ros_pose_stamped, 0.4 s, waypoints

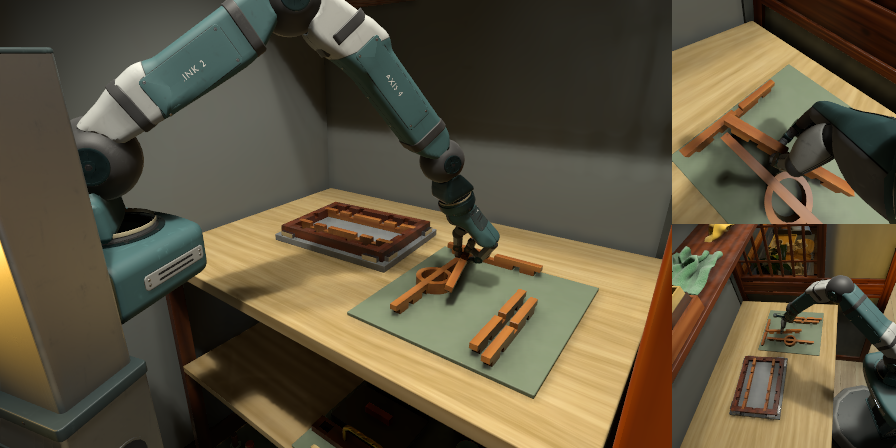R 486 -454 65, 40 30 -87, -9 -93 -37, 3, tips 15 33 123, 16 59 124, 7 44 65. Base. Camera -347 -526 452, 86 37 -36, 38 -92 -3
pose: {position: {x: 0.4863, y: -0.4543, z: 0.0653}, orientation: {x: -0.962, y: 0.082, z: -0.191, w: 0.174}}
gripper: {position: 0.0031}
thumb: {thumb_x: 0.0153, thumb_y: 0.0334, thumb_z: 0.1235}
index: {index_x: 0.0160, index_y: 0.0594, index_z: 0.1239}
middle: {middle_x: 0.0069, middle_y: 0.0437, middle_z: 0.0647}
base: {forward: 0.0000, left: 0.0000, turn_left: 0.000}

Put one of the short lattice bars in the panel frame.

pose: {position: {x: 0.4867, y: -0.4542, z: 0.0697}, orientation: {x: -0.963, y: 0.083, z: -0.190, w: 0.174}}
gripper: {position: 0.0000}
thumb: {thumb_x: 0.0162, thumb_y: 0.0383, thumb_z: 0.1224}
index: {index_x: 0.0160, index_y: 0.0543, index_z: 0.1229}
middle: {middle_x: 0.0069, middle_y: 0.0447, middle_z: 0.0632}
base: {forward: 0.0001, left: 0.0000, turn_left: 0.000}
